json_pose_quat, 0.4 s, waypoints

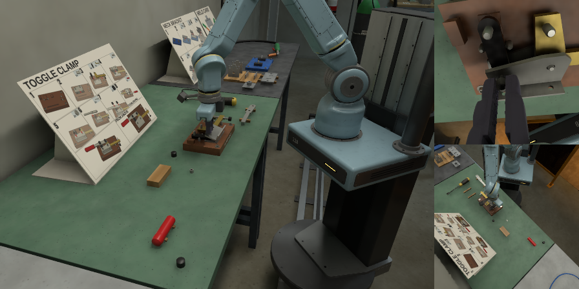R 488 -78 915, -1 1 -100, -57 -82 0, 9. Base. Camera 823 767 1363, -34 -80 -49, -92 39 1
{"arm": {"position": [0.488, -0.078, 0.915], "rotation": [0.004, -0.954, 0.298, 0.006], "gripper": 0.009}, "base": [0.000, 0.000, 0.000]}

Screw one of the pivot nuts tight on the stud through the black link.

{"arm": {"position": [0.487, -0.077, 0.912], "rotation": [0.004, -0.955, 0.295, 0.014], "gripper": 0.000}}
